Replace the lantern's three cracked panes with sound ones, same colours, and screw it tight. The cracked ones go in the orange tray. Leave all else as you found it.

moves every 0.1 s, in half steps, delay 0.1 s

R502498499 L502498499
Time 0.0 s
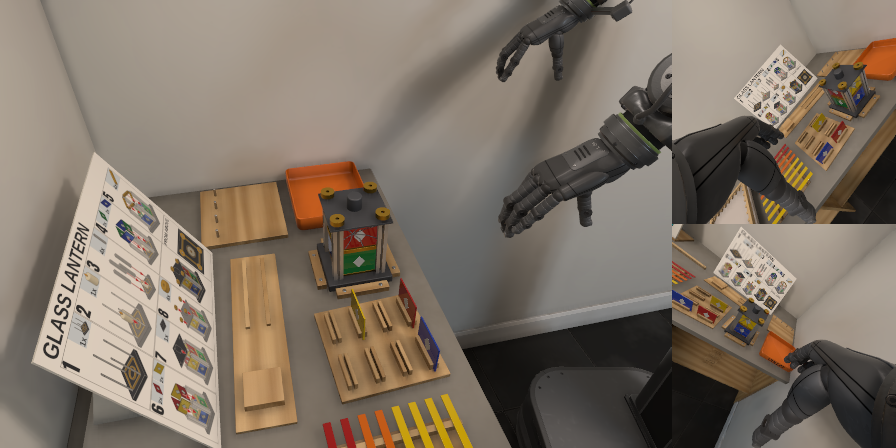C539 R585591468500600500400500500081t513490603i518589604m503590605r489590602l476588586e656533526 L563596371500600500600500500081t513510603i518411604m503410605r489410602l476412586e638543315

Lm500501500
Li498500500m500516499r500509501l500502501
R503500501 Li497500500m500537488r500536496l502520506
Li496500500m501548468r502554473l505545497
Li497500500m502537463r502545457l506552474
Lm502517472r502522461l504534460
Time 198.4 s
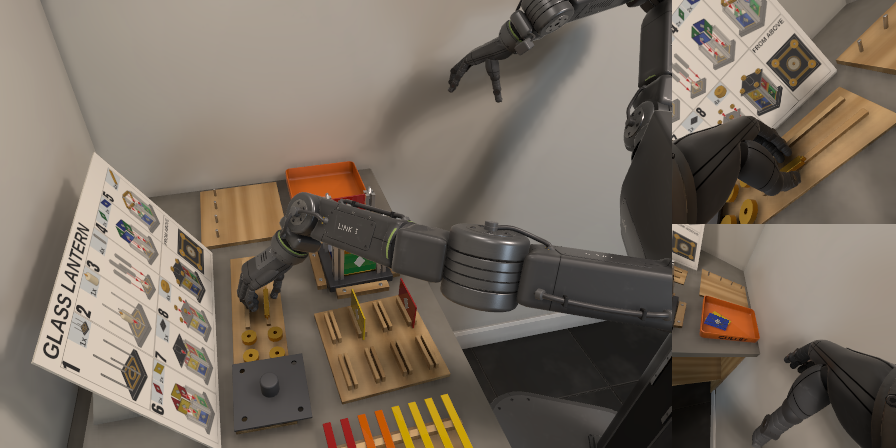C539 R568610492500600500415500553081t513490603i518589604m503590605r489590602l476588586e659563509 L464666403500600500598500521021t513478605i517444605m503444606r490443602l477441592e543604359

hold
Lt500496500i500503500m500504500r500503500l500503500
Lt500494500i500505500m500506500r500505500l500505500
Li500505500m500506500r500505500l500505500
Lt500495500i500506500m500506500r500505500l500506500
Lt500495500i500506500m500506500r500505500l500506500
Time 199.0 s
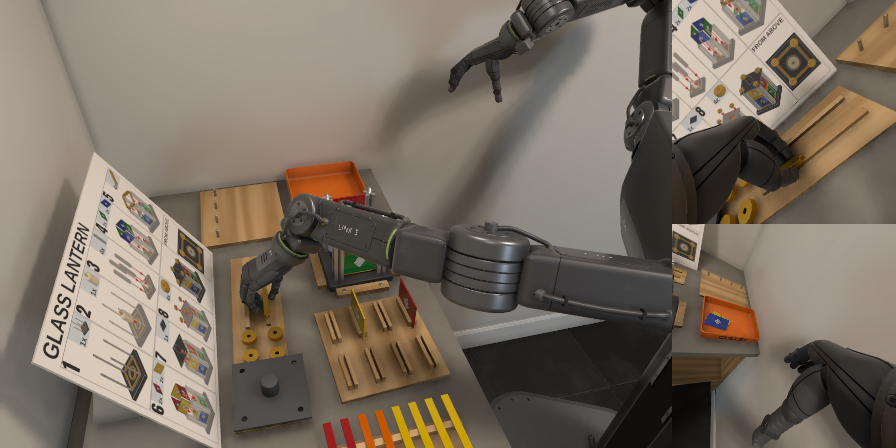C539 R568610492500600500415500553081t513490603i518589604m503590605r489590602l476588586e659563509 L464667403500600500598500521011t513473605i517448605m503450606r490448602l477446592e543605359

Lt500495500i500506500m500506500r500505500l500506500
Lt500500499i500506500m500501499r500506500l500506500
Lt500495498i500503499m501503498r500508500l500506500
Lt501489496i500504498m501503498
Lt501483494i500506497m501505498r500502499
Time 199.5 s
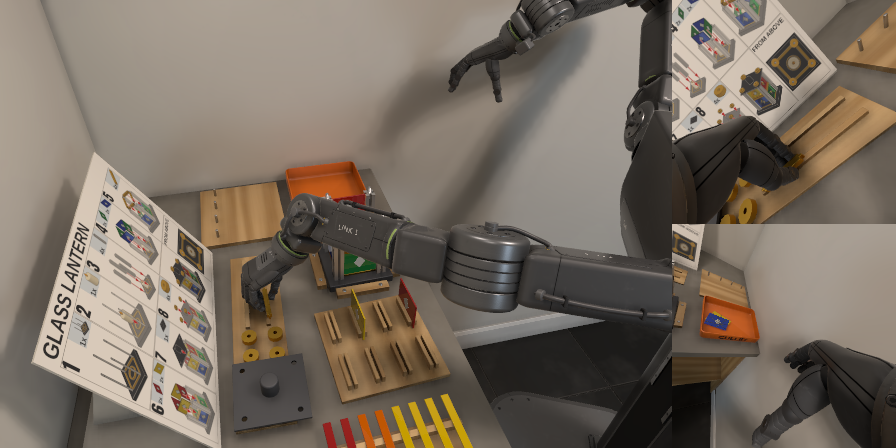C539 R568610492500600500415500553081t513490603i518589604m503590605r489590602l476588586e659563509 L464667403500600500598500521006t513472605i518453606m503454605r489456603l476455592e543605359

Lr500502499
Lt500485495i499508497
Lt500486495l500501500
hold
hold
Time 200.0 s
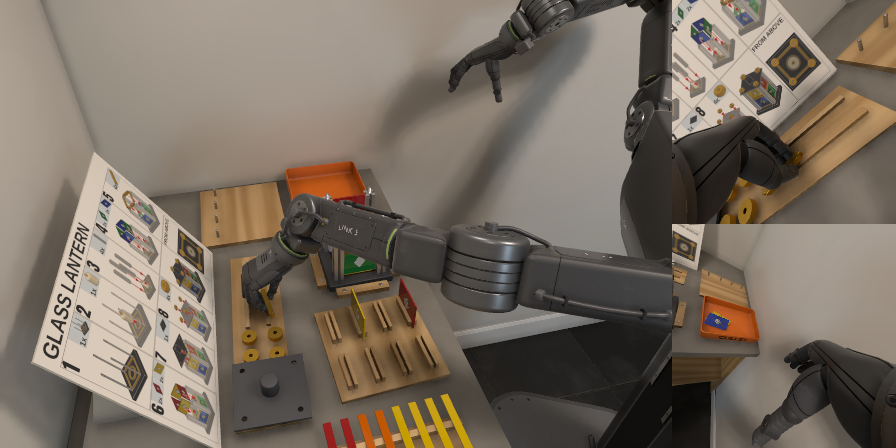C539 R568610492500600500415500553081t513490603i518589604m503590605r489590602l476588586e659563509 L464667403500600500598500521004t514470604i517452606m504454605r489457603l476457592e543605359

L501484497
L501464497
L501432497
L504402499
L509382501
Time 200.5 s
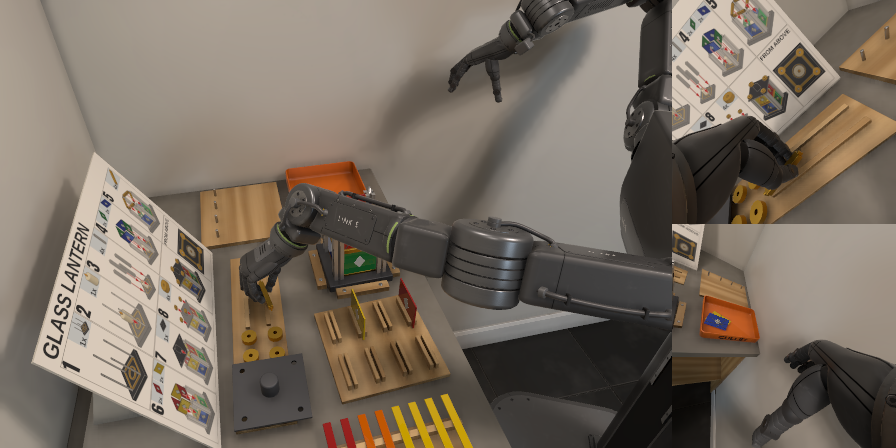C539 R568610492500600500415500553081t513490603i518589604m503590605r489590602l476588586e659563509 L464660403500600500598500521004t514470604i517452606m504454605r489457603l477458592e543602358

L517372507499500503500
L533376517t499486495r501503499
L551384527e519430494
L572404540501502502500e519430494
L588424549e521434499
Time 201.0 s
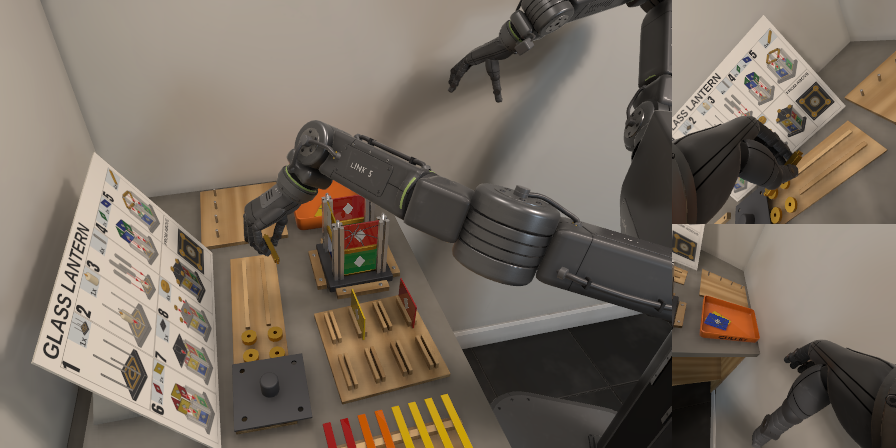C539 R568610492500600500415500553081t513490603i518589604m503590605r489590602l476588586e659563509 L470634407499600500598502521004t514470604i517452606m504454605r490457603l477458592e545589356

L601448559e525438506
L607468564500500500500e529440518
L612484566498500501500e533440529
L612494566t498487495i500509496e536444539
L614500566e536452545
